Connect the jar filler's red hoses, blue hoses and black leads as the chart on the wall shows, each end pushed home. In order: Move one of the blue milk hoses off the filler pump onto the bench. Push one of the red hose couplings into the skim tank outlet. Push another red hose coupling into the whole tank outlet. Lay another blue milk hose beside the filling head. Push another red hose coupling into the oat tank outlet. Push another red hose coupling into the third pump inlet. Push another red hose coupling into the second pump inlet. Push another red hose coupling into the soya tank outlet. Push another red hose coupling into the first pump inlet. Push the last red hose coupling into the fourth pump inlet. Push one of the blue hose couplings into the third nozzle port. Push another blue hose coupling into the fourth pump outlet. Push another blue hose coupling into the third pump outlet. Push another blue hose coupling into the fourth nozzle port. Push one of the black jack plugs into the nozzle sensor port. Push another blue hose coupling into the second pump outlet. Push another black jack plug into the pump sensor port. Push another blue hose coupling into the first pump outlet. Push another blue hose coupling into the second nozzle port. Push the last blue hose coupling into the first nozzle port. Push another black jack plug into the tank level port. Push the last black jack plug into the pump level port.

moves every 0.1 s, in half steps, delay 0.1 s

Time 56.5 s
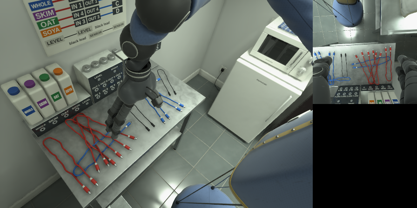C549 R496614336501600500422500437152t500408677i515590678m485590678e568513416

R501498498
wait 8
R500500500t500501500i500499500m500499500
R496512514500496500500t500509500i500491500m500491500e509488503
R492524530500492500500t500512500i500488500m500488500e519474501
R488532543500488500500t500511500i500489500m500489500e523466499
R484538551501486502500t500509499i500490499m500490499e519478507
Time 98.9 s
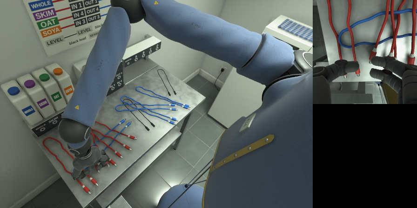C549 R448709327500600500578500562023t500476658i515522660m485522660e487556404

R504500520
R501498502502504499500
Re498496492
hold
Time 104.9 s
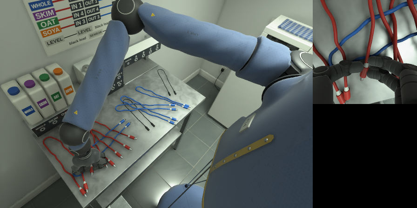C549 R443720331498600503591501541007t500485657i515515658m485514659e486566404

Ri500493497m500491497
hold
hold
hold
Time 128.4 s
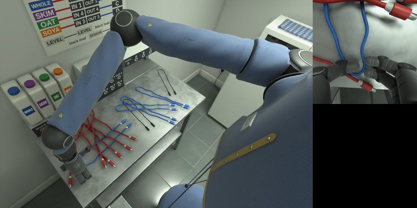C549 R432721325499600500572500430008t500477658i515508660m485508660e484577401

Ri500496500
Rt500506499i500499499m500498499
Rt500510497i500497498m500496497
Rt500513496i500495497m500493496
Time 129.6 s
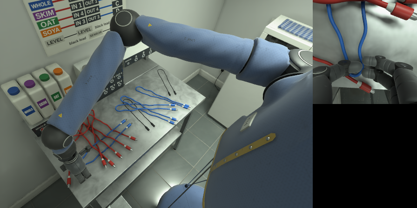C549 R432721325499600500572501430000t500483658i515503659m485504660e484576401

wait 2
R509478502
R515450508e508466519
R517426516t500510495i500492496m500493496e513446529
R521414521e516442533
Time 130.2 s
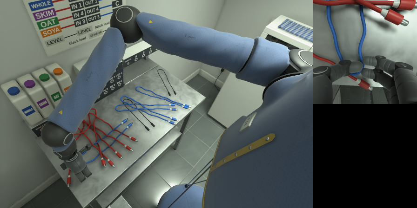C549 R433716326499600500572501430000t500484659i515504660m485503659e485573403

R523414528m500492496e523440543
R527416536e526444544
R531420541e529448548
R530418545i500491495e534442550
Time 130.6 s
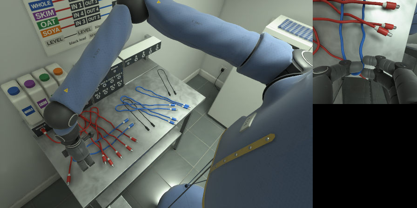C549 R438698332499600500572501430000t500484659i515504661m485503660e490559413

R532420545e538444549
R532420545t500510494e539446547
R532418543e541446544
R530416543e544444543
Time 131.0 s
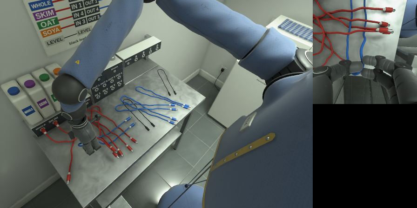C549 R445681343499600499572500430000t500484659i515504661m485503660e499545425

R531416539e545446539
R527412536e546442534
R524408530
R523410527
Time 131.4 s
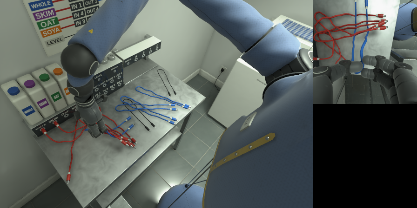C549 R451662352499600499572500430000t500484659i515504661m485502660e510532434

R520406523
R518404518e541444513
R515402514e542442506
R514402510e539448505
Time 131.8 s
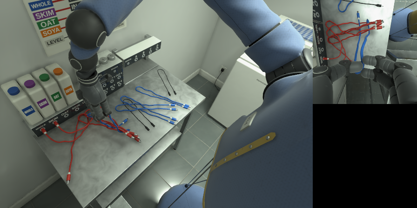C549 R456642358499600499572500430000t500484659i515504661m485502660e521520439

R514402510e540448502
R513404509e539448499
R512404507e537450497
R511408507e536450495
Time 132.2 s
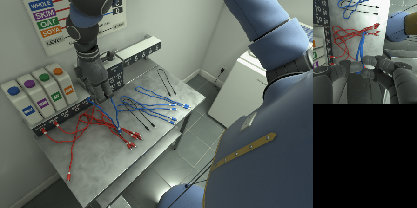C549 R459621361499600499572500430000t500484659i515504661m485503660e531507441

R508424506e538446486
R507446504e533446477
R504470499e518466484
hold
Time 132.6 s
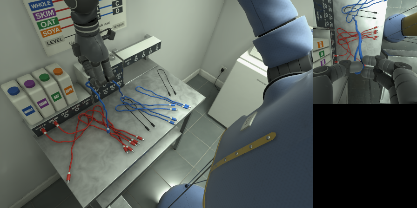C549 R461605364500600499572500430000t500484659i515503661m485503660e539495438

R501500498502500499500
hold
hold
hold
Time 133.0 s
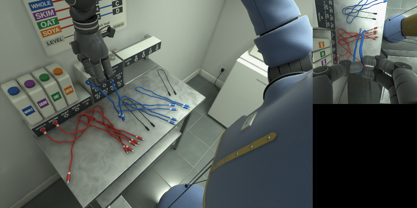C549 R461604364500600500572500430000t500484659i515503661m485503660e540493437

hold
hold
hold
hold
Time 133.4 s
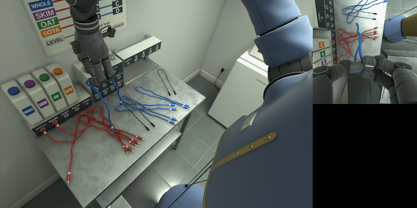C549 R461604363500600500572500430000t500484659i515503661m485503660e540493437

hold
hold
hold
hold
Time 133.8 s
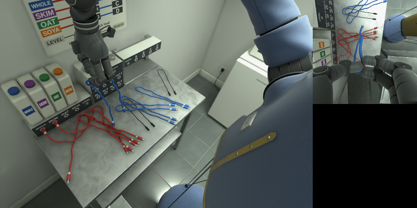C549 R461604364500600500572500430000t500484659i515503661m485503660e540493437

hold
hold
hold
hold
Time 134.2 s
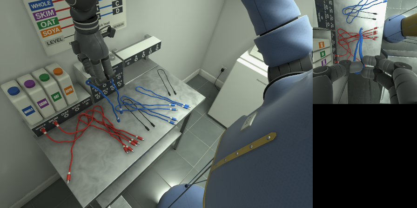C549 R461604363500600500572500430000t500484659i515503661m485503660e540493437

hold
hold
hold
hold
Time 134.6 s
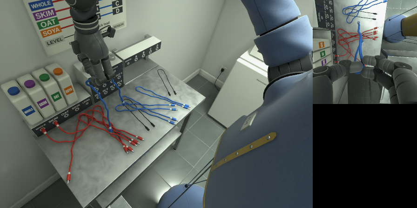C549 R461604364500600500572500430000t500484659i515503661m485503660e540493437

hold
hold
hold
hold
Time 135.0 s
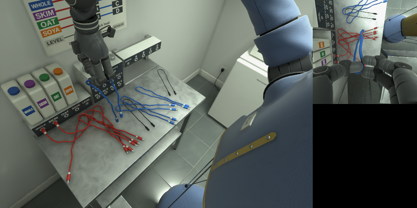C549 R461604363500600500572500430000t500484659i515503661m485503660e540493437

hold
hold
hold
hold
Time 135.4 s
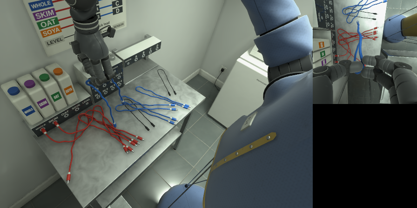C549 R461604364500600500572500430000t500484659i515503661m485503660e540493437

hold
hold
hold
hold
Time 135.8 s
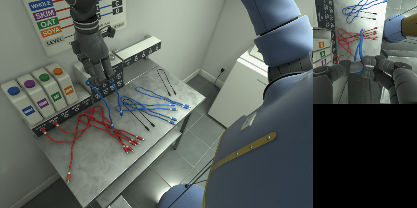C549 R461604363500600500572500430000t500484659i515503661m485503660e540493437

hold
hold
hold
hold
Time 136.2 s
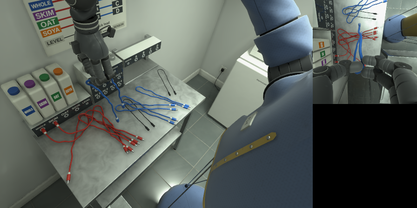C549 R461604364500600500572500430000t500484659i515503661m485503660e540493437

hold
hold
hold
hold
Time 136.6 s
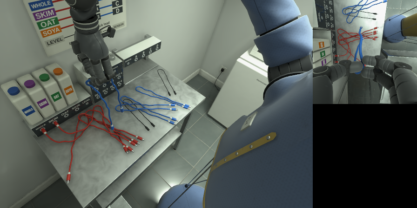C549 R461604364500600500572500430000t500484659i515503661m485503660e540493437

hold
hold
hold
hold
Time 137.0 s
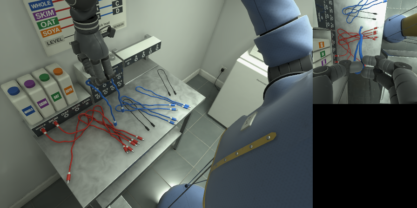C549 R461604363500600500572500430000t500484659i515503661m485503660e540493437

hold
hold
hold
hold
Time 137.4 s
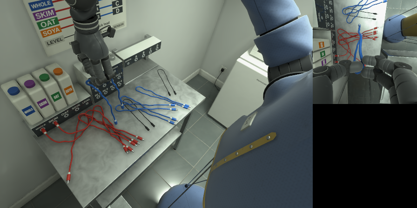C549 R461604364500600500572500430000t500484659i515503661m485503660e540493437

hold
hold
hold
hold
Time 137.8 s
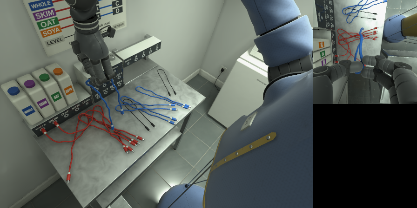C549 R461604363500600500572500430000t500484659i515503661m485503660e540493437

hold
hold
hold
hold
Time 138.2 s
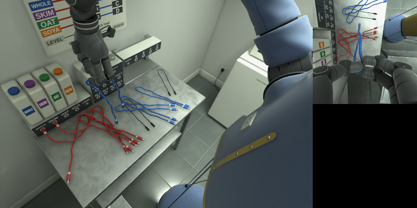C549 R461604364500600500572500430000t500484659i515503661m485503660e540493437

hold
hold
hold
hold
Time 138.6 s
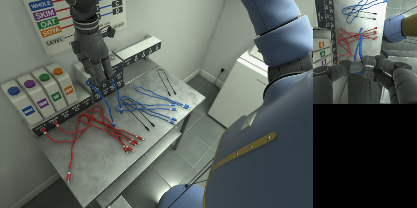C549 R461604364500600500572500430000t500484659i515503661m485503660e540493437

hold
hold
hold
hold
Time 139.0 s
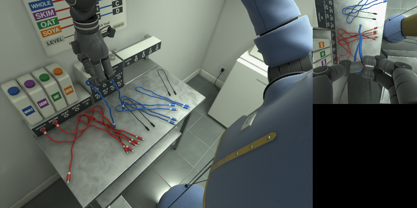C549 R461604363500600500572500430000t500484659i515503661m485503660e540493437

hold
hold
hold
hold
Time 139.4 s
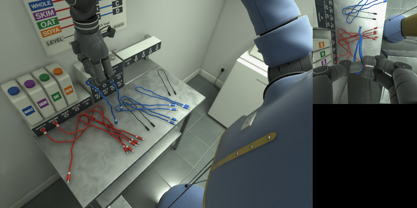C549 R461604364500600500572500430000t500484659i515503661m485503660e540493437

hold
B500500494
B500500479
R501496498 B500500463
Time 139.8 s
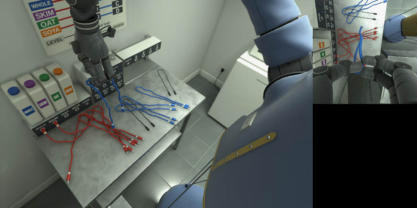C549 R461604364500600500571500430000t500484659i515503661m485503660e541493437

B500500453
B500500455
B500500467
B500500484
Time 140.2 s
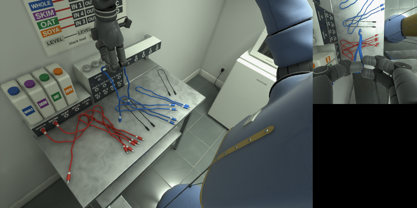C549 R472603383500600500562500421000t500484659i515503661m485503660e560493445

hold
hold
hold
hold
